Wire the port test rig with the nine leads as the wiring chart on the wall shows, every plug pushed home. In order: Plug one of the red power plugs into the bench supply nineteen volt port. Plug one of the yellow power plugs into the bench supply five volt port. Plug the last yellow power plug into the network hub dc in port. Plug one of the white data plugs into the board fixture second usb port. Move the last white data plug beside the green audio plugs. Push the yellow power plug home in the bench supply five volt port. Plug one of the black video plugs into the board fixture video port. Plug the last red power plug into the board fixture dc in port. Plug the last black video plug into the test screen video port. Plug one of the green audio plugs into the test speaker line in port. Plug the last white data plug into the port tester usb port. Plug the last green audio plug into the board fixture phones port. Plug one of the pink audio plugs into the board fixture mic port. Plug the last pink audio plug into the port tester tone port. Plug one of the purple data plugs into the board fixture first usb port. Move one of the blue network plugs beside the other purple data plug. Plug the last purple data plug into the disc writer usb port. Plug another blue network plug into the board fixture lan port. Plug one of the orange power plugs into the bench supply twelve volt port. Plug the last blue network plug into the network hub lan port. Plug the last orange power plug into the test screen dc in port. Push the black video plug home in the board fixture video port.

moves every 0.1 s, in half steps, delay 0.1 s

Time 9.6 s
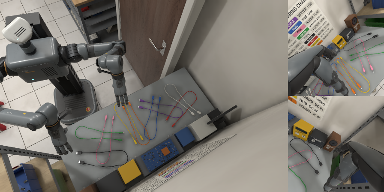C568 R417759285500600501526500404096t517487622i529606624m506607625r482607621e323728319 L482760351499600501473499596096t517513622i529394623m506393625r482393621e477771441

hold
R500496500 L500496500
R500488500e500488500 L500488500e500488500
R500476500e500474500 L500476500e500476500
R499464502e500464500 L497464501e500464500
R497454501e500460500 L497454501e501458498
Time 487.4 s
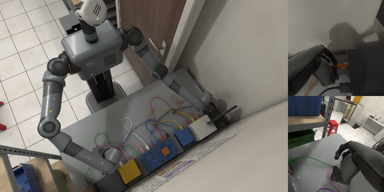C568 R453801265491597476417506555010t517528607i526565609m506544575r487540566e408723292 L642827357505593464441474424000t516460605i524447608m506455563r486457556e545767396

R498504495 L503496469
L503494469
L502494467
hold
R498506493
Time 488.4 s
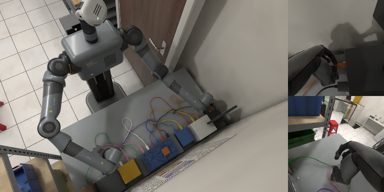C568 R453801265491597476416506555010t517528607i526565609m506544575r487540566e407723292 L642828356505593464441474423000t516459605i525447608m506455563r486457556e545766395

L499490470
L499490470
hold
hold
L500492477t504487493
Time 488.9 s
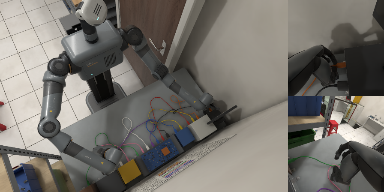C568 R453801265491597476416506555010t517528607i526565609m506544575r487540566e407723292 L641828356505593464441474423000t516459605i525446609m506455563r486457556e545766395

L500492483t503494497i499511493m500500503r500501503
L502494490t502505501i500498498m500499507r500500506
L502496494t501511503i501491500m500501510r500500507
R501502496 L501496496t501512503i501491500r500501506
L499496502t500511502i501493500m500501506r500501504
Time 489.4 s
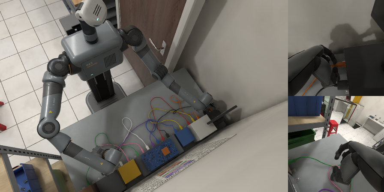C568 R453802264491597476417506555010t517528607i526565609m506544575r487540566e407723292 L642827355506593464440474425000t517464607i525439609m506456571r487458562e544767395

R504500500 L496498511500504500500t500507501i500497500m500500504r500502503
R504498501 L493494519499508497500t500502500r500501502
R504498501 L491492524497508497500t500499500i500501501
R504498501 L491488524496508499500i500502500m500500499
L494492515
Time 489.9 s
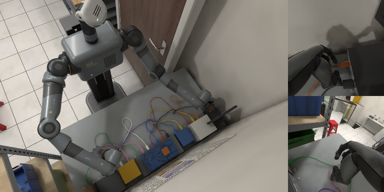C568 R453802264491597477417506555010t517528607i526565609m506544575r487540566e407723292 L640826358505592462435474429010t517472608i526435609m506456576r487460566e541772399

R500500500 L499498504498502499500t500499500
hold
R498500499 L499500497
R496500500 L497498497t500503500i501496500
L492486499503500499500t500506500i501494500
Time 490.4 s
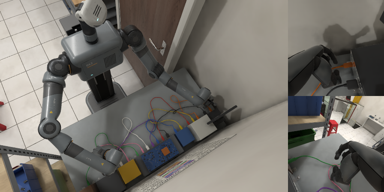C568 R454802264491597476417506555010t517528607i526565609m506544575r487540566e408723292 L639825360505592461434473430008t518471608i525437609m506456575r487460566e540774401

L489474502
L483466504501500496500
L477462504501500496500
L468458500503500497500e480516512
L463452496506498496500
